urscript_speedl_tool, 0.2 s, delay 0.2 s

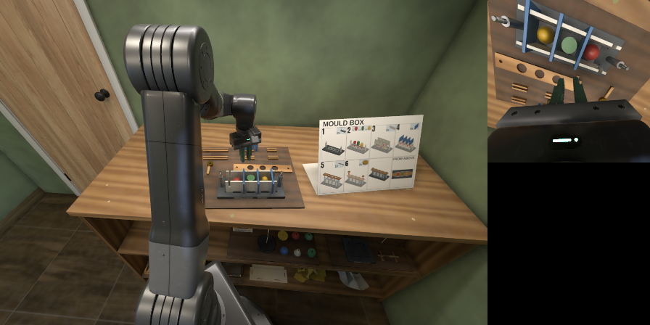R 7 513 598, 1 100 0, -91 1 -42, 17. Base. Head -34 42. Camera 1489, 0 67 74, 100 0 0

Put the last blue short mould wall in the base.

speedl(in_tool([-0.141, -0.144, 0.000, -0.02, 0.01, -1.13]), a=5)
rq_move(216)
set_base([0.000, 0.000, 0.00])
set_head([0.00, 0.00])
